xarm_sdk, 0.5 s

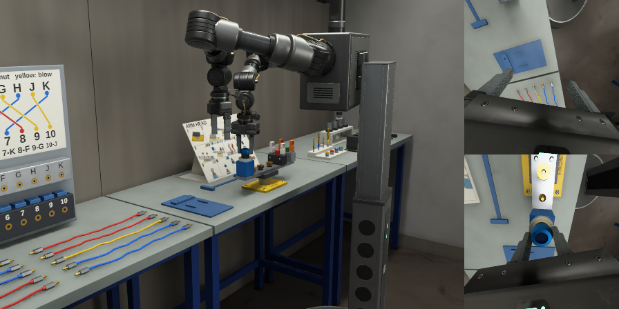R 399 57 189, 0 0 -100, -100 -5 0, 41. L 389 299 302, 0 0 -100, -76 65 0, 110. Base. Camera -407 1847 613, 43 -88 -22, -90 -43 -1
right.set_servo_cartesian([399.4, 57.0, 188.8, -179.8, 0.0, -87.2])
right.set_gripper_position(314)
left.set_servo_cartesian([388.7, 299.3, 302.3, 180.0, -0.1, -130.3])
left.set_gripper_position(850)
base.move(0.0, 0.0, 0.0)

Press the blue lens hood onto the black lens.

right.set_servo_cartesian([399.5, 57.1, 188.7, -179.8, 0.0, -87.7])
right.set_gripper_position(414)
left.set_servo_cartesian([390.1, 300.1, 302.0, 180.0, -0.1, -130.3])
base.move(-0.1, 0.0, 0.0)
